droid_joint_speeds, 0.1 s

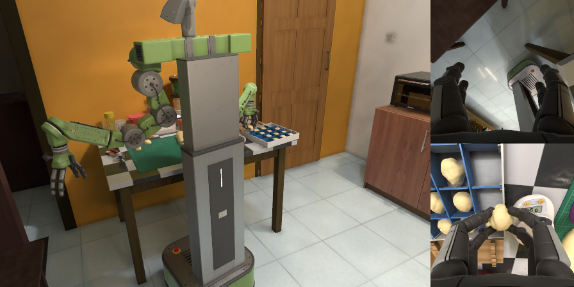R joints 62 -18 60 70 121 148 -29, 261 -535 86, 0 1 -100, 5 100 1, 20, tips 19 -19 146, 18 18 147, -18 17 146, -18 -18 147. L joints 87 -20 74 62 67 -156 114, 103 588 138, 0 0 -100, 69 -72 0, 126, tips 18 74 147, 18 -74 147, -18 -74 147, -18 74 147. Torso joints 690. Base. Camera -1162 665 754, 77 -50 -39, -56 -83 -4

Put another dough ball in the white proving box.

[0.20, 0.21, -0.18, -0.12, 0.14, -0.18, -0.06, 0.86, 0.000, 0.000, 0.000, 0.000, 0.000, 0.000, 0.000, 0.000, 0.000, 0.000, 0.000, 0.000, 0.00, 0.00, 0.00, 0.00, 0.00, 0.00, 0.00, 0.00, 0.000, 0.000, 0.000, 0.000, 0.000, 0.000, 0.000, 0.000, 0.000, 0.000, 0.000, 0.000, 0.000, 0.000, 0.000, 0.00]
